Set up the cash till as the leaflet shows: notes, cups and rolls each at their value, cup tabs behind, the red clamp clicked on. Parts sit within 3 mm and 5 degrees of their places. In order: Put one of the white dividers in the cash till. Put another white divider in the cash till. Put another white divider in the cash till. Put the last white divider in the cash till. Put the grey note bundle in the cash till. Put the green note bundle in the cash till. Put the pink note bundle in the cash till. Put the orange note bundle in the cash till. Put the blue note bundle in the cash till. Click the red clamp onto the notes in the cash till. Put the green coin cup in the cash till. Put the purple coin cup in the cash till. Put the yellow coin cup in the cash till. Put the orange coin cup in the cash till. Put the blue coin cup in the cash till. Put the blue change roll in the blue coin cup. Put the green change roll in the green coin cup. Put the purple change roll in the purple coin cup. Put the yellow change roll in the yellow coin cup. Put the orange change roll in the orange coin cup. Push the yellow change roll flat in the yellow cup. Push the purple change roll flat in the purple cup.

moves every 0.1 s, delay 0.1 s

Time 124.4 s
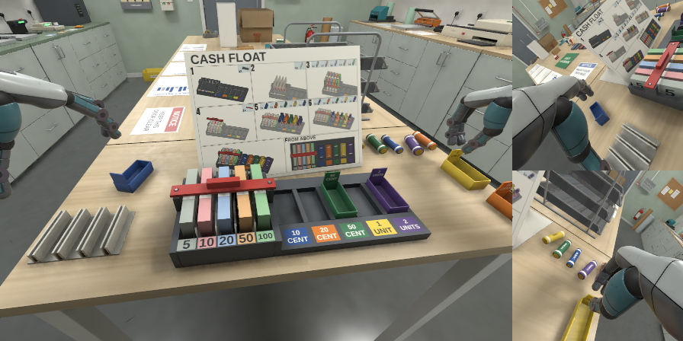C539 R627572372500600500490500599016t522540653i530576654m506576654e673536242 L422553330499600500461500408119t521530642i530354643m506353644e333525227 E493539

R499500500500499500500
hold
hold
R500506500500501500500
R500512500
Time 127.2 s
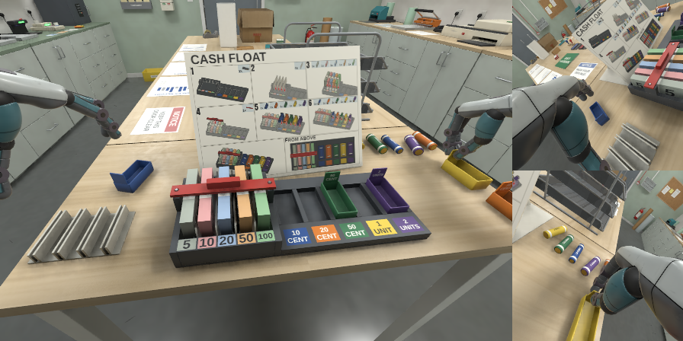C539 R627578372500600500490500599000t522549653i530566654m506568654e674537241 L422553330499600500461500408119t521530642i530354643m506353644e333525227 E493539

R482484494501500501500
R469480490501500502500
R458478485501499503500
R450478482501499503500
R446479481501499503500
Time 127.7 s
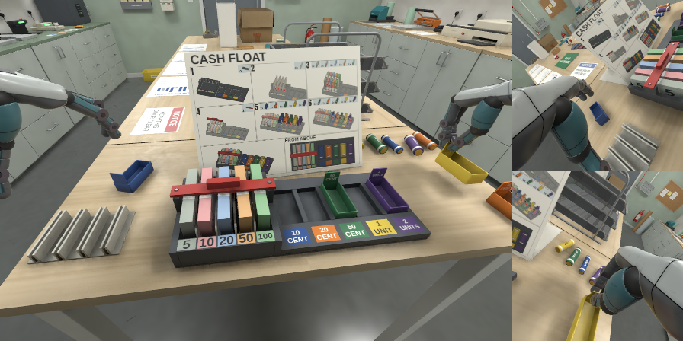C539 R617570369497600501490499599000t522548653i530566655m506567654e673536242 L422553330499600500461500408119t521530642i530354643m506353644e333525227 E493539

R444479481501499503500
R445480481501499504500
R445481481502499504500
R444484481502499504500e494491521 Le501500500
R445491481501499504500e492491522
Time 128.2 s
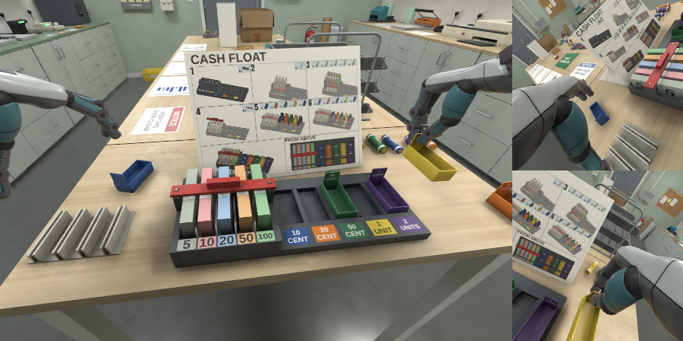C539 R585558358491599505488494599000t522548653i530566655m506567654e672534249 L422554330499600500461500408119t521530642i530354643m506353644e333525227 E493539

R448500482501499503500e493492521
R455512485501499503500
R465520489
R478524492500500502500
R488521495
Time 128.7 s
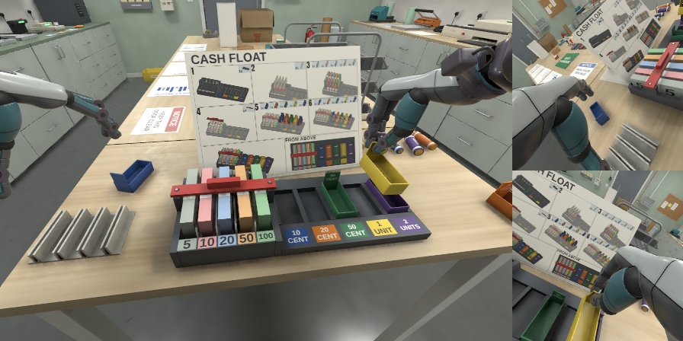C539 R559560349487599507487491599000t522548653i530566655m506567654e668531260 L423554330499600500461500408119t521530642i530354643m506353644e333526227 E493539

R495513498
R498505500
hold
hold
hold
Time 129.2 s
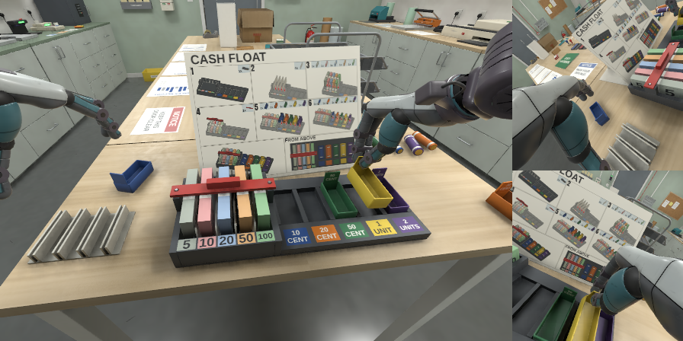C539 R556566348485599507488491599000t522548653i530566655m506567654e668532261 L422554330499600500461500408119t521530642i530354643m506353644e333526227 E493539

R501505500501501502500
R501509501502503503500
R501511501
R500510500
R501507499
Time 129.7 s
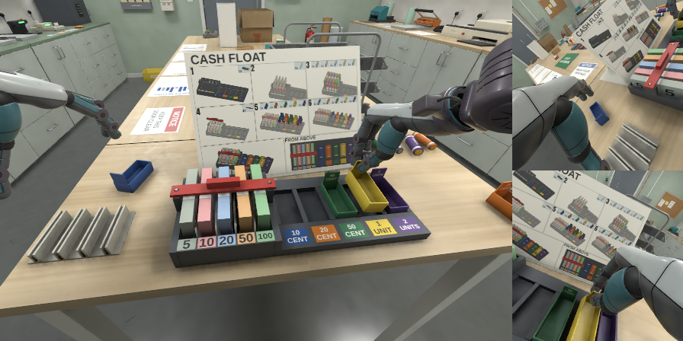C539 R556570348483598510490489599000t522548653i530566655m506567654e668533260 L422553330499600500461500408119t521530642i530354643m506353644e333526227 E493539

R501504498501500499500
R498504499500501494500
R493506500499501488500
R492511503496500489500e487492531
R494514505494500493500
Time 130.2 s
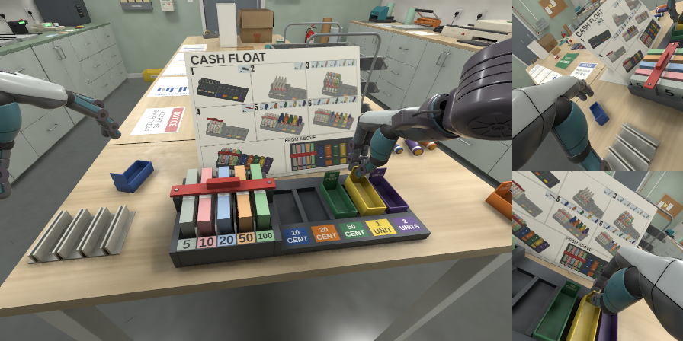C539 R555573348491599510490489599000t522548653i530566655m506567654e666533265 L422553330499600500461500408119t521530642i530354643m506353644e333526227 E493539

R498509503495500496500t503517494
hold
hold
hold
R500501501t502513496i500492497m500496498
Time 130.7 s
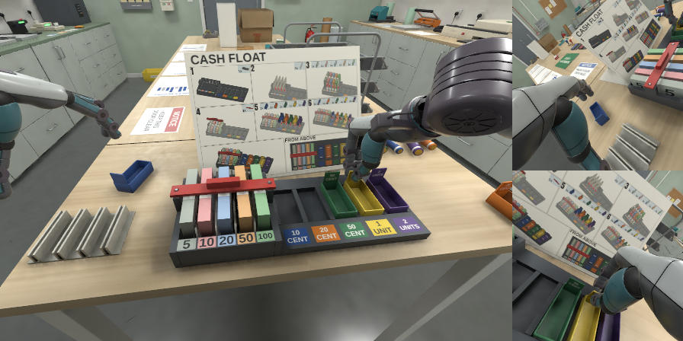C539 R554577349498600503490496599000t522548653i530566655m506567654e663532271 L422554330499600500461500408119t521530642i530354643m506353644e333526227 E493539

Rt501504499i500497499m500499500
R500501500t500499500i500501500m500501500
hold
R500500500i500501500m500501500
Rt500499500i500501500m500501500
R500498500t500497500i500503500m500504500
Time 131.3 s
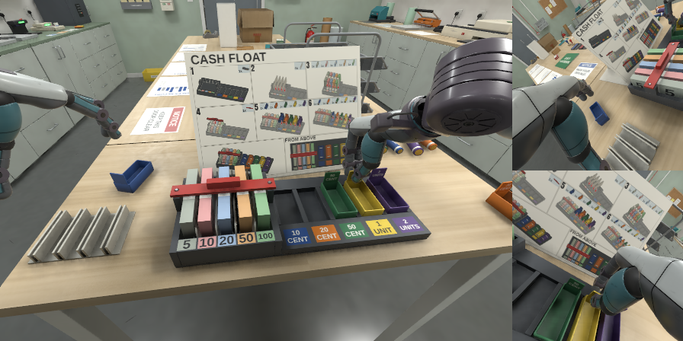C539 R554577349498600503490496599002t522546653i530567655m506568654e663532271 L422554330499600500461500408119t521530642i530354643m506353644e333526227 E493539

R500496500t500493500i500509500m500507500
R504491500i500508500
R510485499t500497500
R523478498
R535475496499499500500m500501500
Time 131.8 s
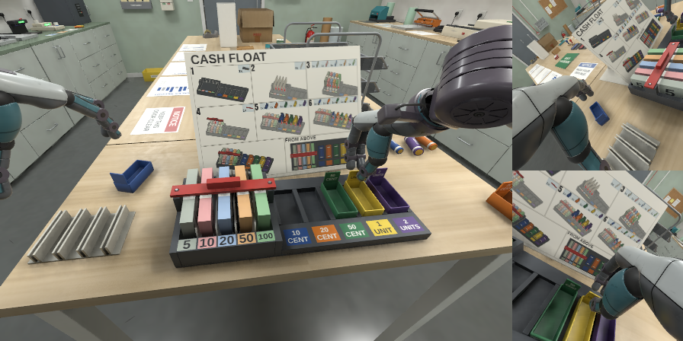C539 R556573349498600503490496599016t521540653i530576655m506575654e664531269 L422554330499600500461500408119t521530642i530354643m506353644e333526227 E493539

R547480495
R555487495499499500500
R561495495499498500500
R563501495
R564505494499499499500
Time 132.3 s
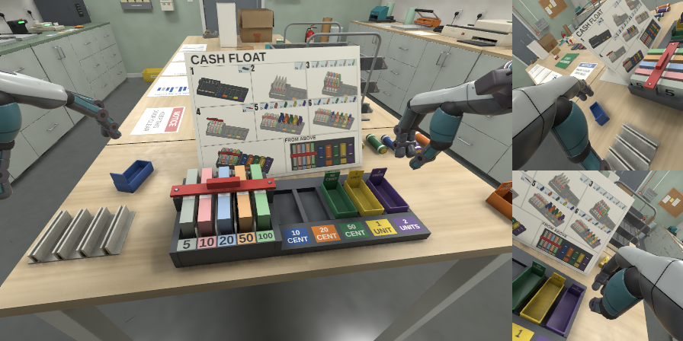C539 R582564346498600502487498599016t521540653i530576655m506576654e673535246 L422554330499600500461500408119t521530642i530354643m506353644e333526227 E493539

R563507494499499499500e506513452 Le499500500
R563507495499499499500e504513457
R562508495499499499500e503511461
R557510495499499499500e501508467
R549512495500499499500e500507473
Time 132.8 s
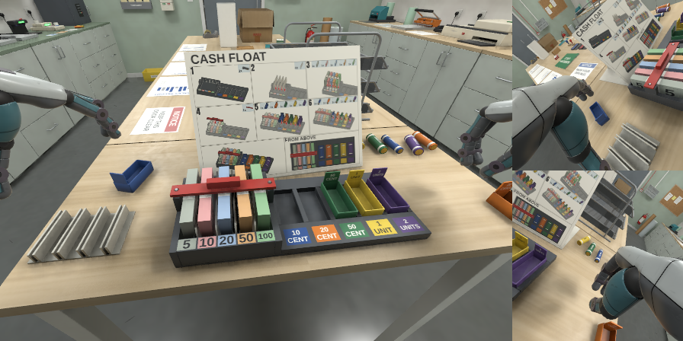C539 R616567343499600501485499599016t521540653i530576655m506576654e676541220 L422553330499600500461500408119t521530642i530354643m506353644e333525227 E493539

R536511497500499499500e499505482
R522509498e500502489
R510505499e500501496
hold
hold
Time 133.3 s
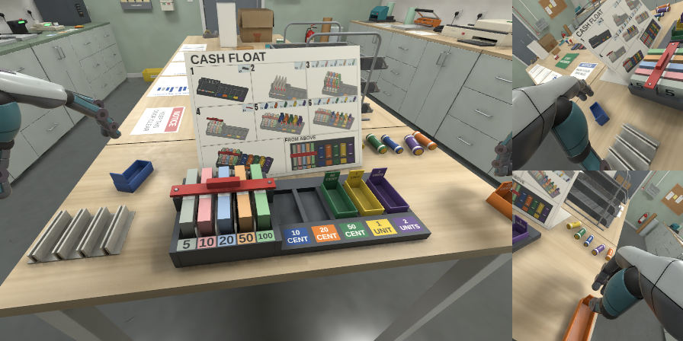C539 R633572342500600500484500599016t521540653i530576655m506576654e675543211 L422553330499600500461500408119t521530642i530354643m506353644e333525227 E493539

hold
R501506500
R501512500
R501514500499501500500
R500512500
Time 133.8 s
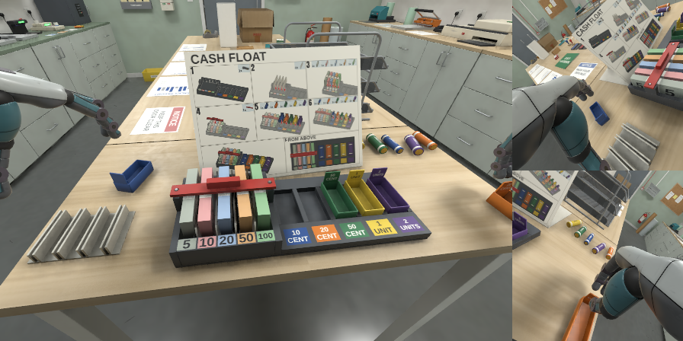C539 R633574342500600500484500599016t521540653i530576655m506576654e675543211 L422553330499600500461500408119t521530642i530354643m506353644e333525227 E493539

R500507500
hold
R500500500
hold
Rt500501500i500497500m500499500
Rt500505500i500494500m500495500
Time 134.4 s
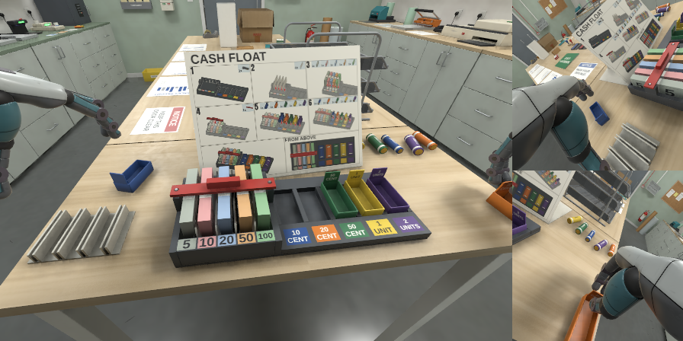C539 R633578342500600499485501599016t521540653i530576655m506576654e675543210 L422553330499600500461500408119t521530642i530354643m506353644e333525227 E493539

Ri500494500
Rt500504500i500494500m500495500
Rt500504500i500494500m500495500
Rt500504500i500494499m500495500
Rt500504500i500496499m500495500
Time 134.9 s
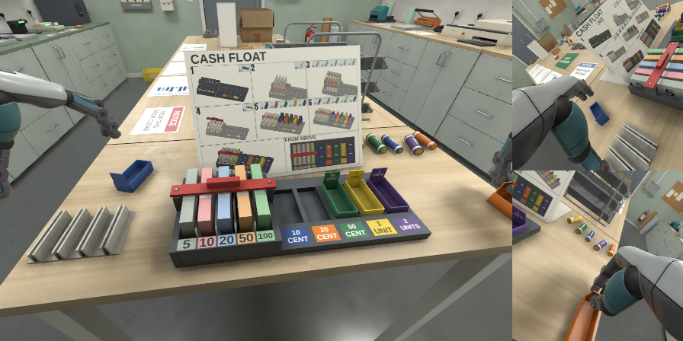C539 R633578342500600499485501599003t522545653i530568655m506570654e675543210 L422553330499600500461500408119t521530642i530354643m506353644e333525227 E493539

Rt500503499i500496499m500500499
Rt501510496i500493497m500499498
Rt502516494i499489496m500497498
Rt502517494i499489495m501495498
R497496500i499489496m501494498
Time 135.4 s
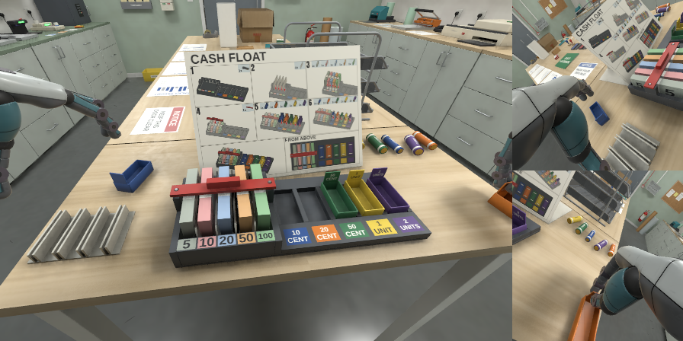C539 R633578342500600499485501599000t522548653i530565655m506568654e675543210 L422553330499600500461500408119t521530642i530354643m506353644e333525227 E493539

R493491500501500501500
R483486501
R471482501500500501500
R457482501500500502500e502497520
R447483502501500502500e502497525
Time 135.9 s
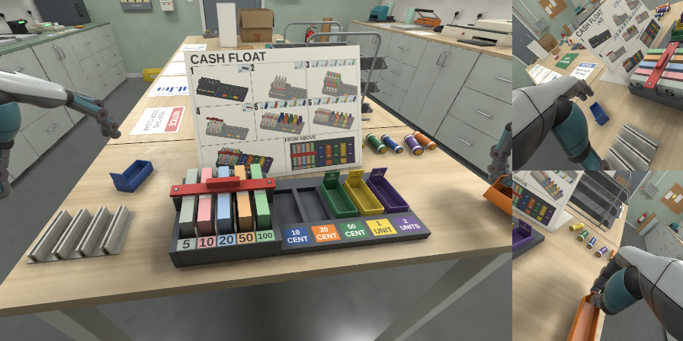C539 R626572342499600500485499599000t521548653i530565655m506567654e675542213 L422553330499600500461500408119t521530642i530354643m506353644e333525227 E493539

R442484502501500502500e500494530
R441486501501500503500e499492533
R440487501501500503500e498491536
R440488501501501503500
R440488502501501503500
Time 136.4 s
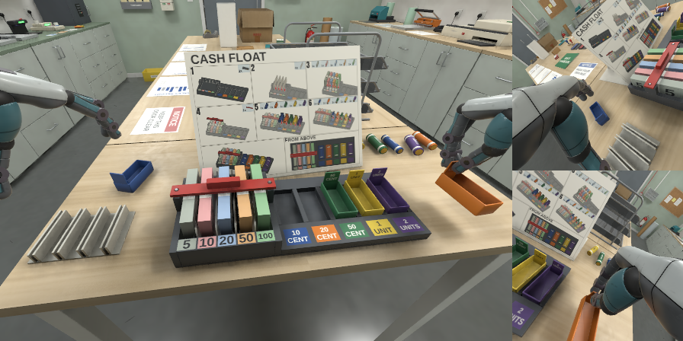C539 R595564343495600502485497599000t521548653i530565655m506567654e675538230 L422553330499600500461500408119t521530642i530354643m506353644e333525227 E493539

R440488502501500503500
R440487502501500503500
R440487501501500503500e484483551
R440488501502500503500e481480551
R441491501502500503500
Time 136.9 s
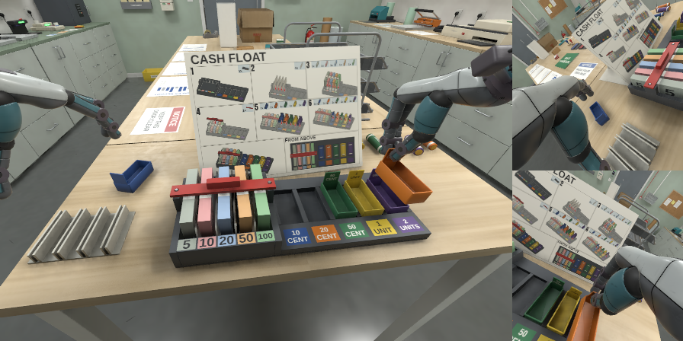C539 R563558343490599504486494599000t521548653i530565655m506567654e669531256 L422554330499600500461500408119t521530642i530354643m506353644e333525227 E493539

R443500501501500503500
R447508502501500502500
R459518501501500502500e478494536
R470523501
R483521500
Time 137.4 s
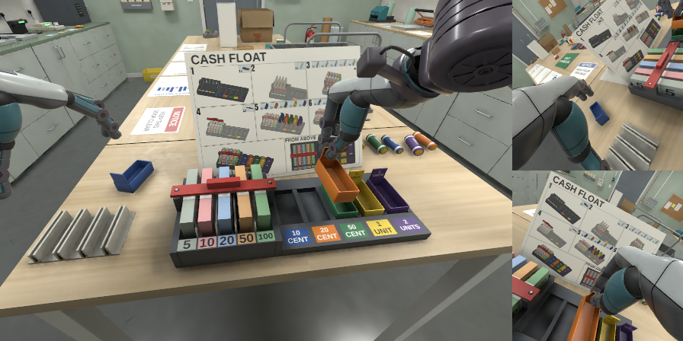C539 R534560344486599507487492599000t521548653i530565655m506567654e657524282 L423554330499600500461500408119t521530642i530354643m506353644e333525227 E493539

R492517500
R497508500501500501500
hold
R501500500
hold
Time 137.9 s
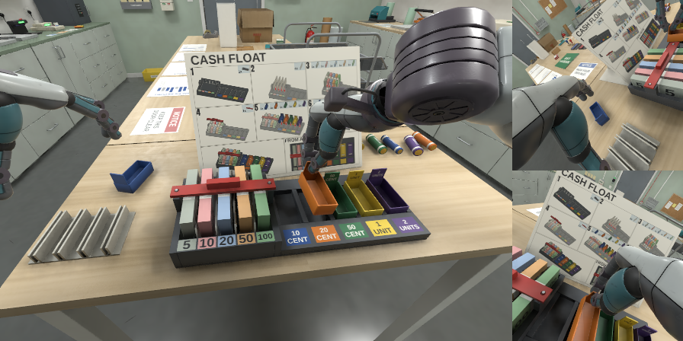C539 R529567344484598507487490599000t521548653i530565655m506567654e654526287 L422554330499600500461500408119t521530642i530354643m506353644e333526227 E493539

R500500500
hold
R500502500500502500500
R500505502501505500500
R500508502501505500500
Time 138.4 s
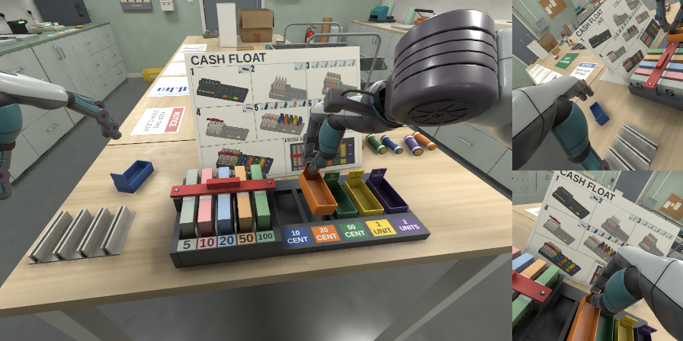C539 R529568344484598508489490599000t521548653i530565655m506567654e654527287 L422554330499600500461500408119t521530642i530354643m506353644e333526227 E493539

R500511501501503500500
R501510500
R502505498
R500502498500500497500
R495504499500501491500e484489520
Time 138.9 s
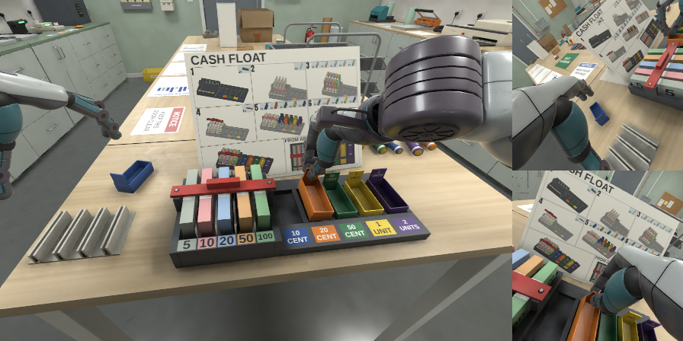C539 R530572345485598510493489599000t521548653i530565655m506567654e653528288 L422554330499600500461500408119t521530642i530354643m506353644e333526227 E493539

R492509502497501488500
R493514505494500490500
R496512505494500495500
R500506502
R501501500499500499500
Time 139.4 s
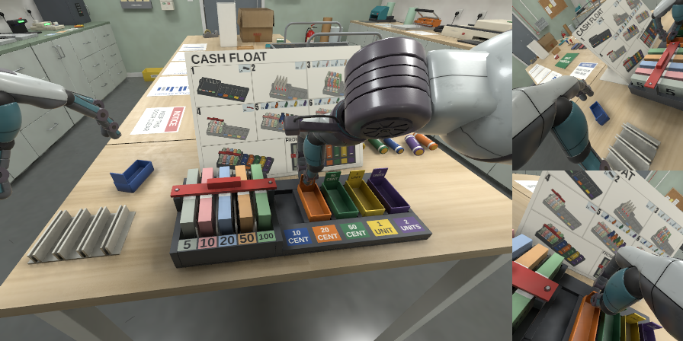C539 R528576346499600503493497600000t522548653i530565655m506567654e645525297 L423554330499600500461500408119t521530642i530354643m506353644e333525227 E493539

hold
R499501500500500500500
Rt501508498i500494498m500498499 L500501501t500497503i500502502m500504503
Rt501500500i500500501m500500501 L501501502t500493504i500505504m500507505
Rt500499500i500501500m500501500 L500503503500499500500t500490506i500508506m500510507
